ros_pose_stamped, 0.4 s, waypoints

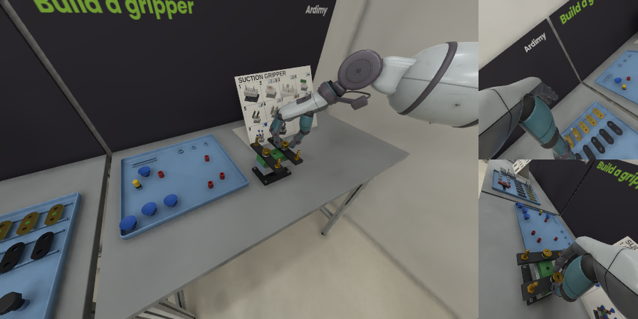R 622 -288 128, 2 3 -100, 51 86 4, 20, tips 21 39 153, 33 80 154, 9 78 155. L 506 547 357, 0 0 -100, -100 0 0, 119, tips 21 14 152, 30 -130 154, 6 -130 154. Base. Head -15 42. Camera 238 -21 442, 72 -19 -67, -26 -97 0
right_pose: {position: {x: 0.6222, y: -0.2879, z: 0.1281}, orientation: {x: 0.267, y: 0.964, z: 0.020, w: 0.007}}
right_gripper: {position: 0.0201}
right_thumb: {thumb_x: 0.0207, thumb_y: 0.0386, thumb_z: 0.1530}
right_index: {index_x: 0.0335, index_y: 0.0803, index_z: 0.1544}
right_middle: {middle_x: 0.0088, middle_y: 0.0780, middle_z: 0.1546}
left_pose: {position: {x: 0.5058, y: 0.5472, z: 0.3566}, orientation: {x: -0.707, y: 0.707, z: -0.001, w: 0.000}}
left_gripper: {position: 0.1190}
left_thumb: {thumb_x: 0.0214, thumb_y: 0.0135, thumb_z: 0.1519}
left_index: {index_x: 0.0299, index_y: -0.1296, index_z: 0.1536}
left_middle: {middle_x: 0.0057, middle_y: -0.1301, middle_z: 0.1545}
base: {forward: 0.0000, left: 0.0000, turn_left: 0.000}
head: {pan: -0.260, tilt: 0.728}

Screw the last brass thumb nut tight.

right_pose: {position: {x: 0.6201, y: -0.2870, z: 0.1290}, orientation: {x: 0.520, y: 0.854, z: 0.021, w: 0.014}}
right_gripper: {position: 0.0033}
right_thumb: {thumb_x: 0.0229, thumb_y: 0.0553, thumb_z: 0.1489}
right_index: {index_x: 0.0324, index_y: 0.0709, index_z: 0.1524}
right_middle: {middle_x: 0.0087, middle_y: 0.0683, middle_z: 0.1514}
left_pose: {position: {x: 0.5055, y: 0.5472, z: 0.3569}, orientation: {x: -0.707, y: 0.707, z: 0.000, w: 0.000}}
base: {forward: 0.0000, left: 0.0001, turn_left: 0.000}
head: {pan: -0.258, tilt: 0.727}
